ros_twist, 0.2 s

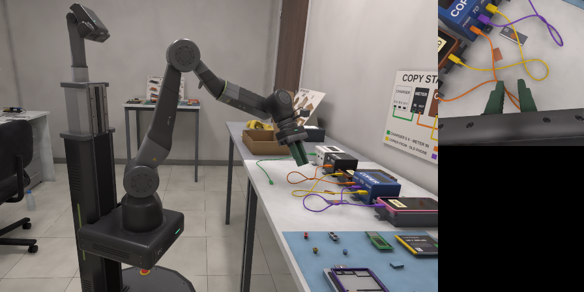R 586 171 88, 48 -27 -84, -51 -86 -1, 21. Base. Camera 596 -755 382, -31 91 -27, 94 33 4

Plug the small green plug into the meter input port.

twist: {linear: {x: -0.152, y: 0.021, z: -0.007}, angular: {x: 0.03, y: 0.04, z: -0.98}}
gripper: {position: 0.021}
cmd_vel: {linear: {x: 0.000, y: 0.000}, angular: {z: 0.00}}
